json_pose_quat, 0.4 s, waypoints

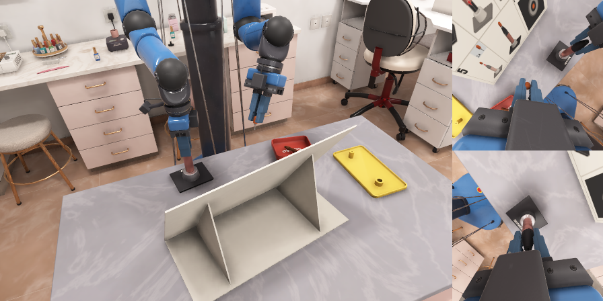R 514 81 114, 0 0 -100, 98 21 0, 25. L 451 274 184, 42 -22 -88, -46 -89 0, 11. Base. Camera 1146 339 630, -76 -17 -62, -16 98 -7
{"right": {"position": [0.514, 0.081, 0.114], "rotation": [0.002, 0.629, 0.777, -0.001], "gripper": 0.025}, "left": {"position": [0.451, 0.274, 0.184], "rotation": [0.057, 0.942, -0.228, 0.238], "gripper": 0.011}, "base": [0.000, 0.000, 0.000]}

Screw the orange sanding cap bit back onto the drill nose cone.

{"right": {"rotation": [0.001, 0.914, 0.406, 0.002], "gripper": 0.000}, "left": {"position": [0.451, 0.275, 0.184], "gripper": 0.000}, "base": [0.000, 0.000, -0.001]}
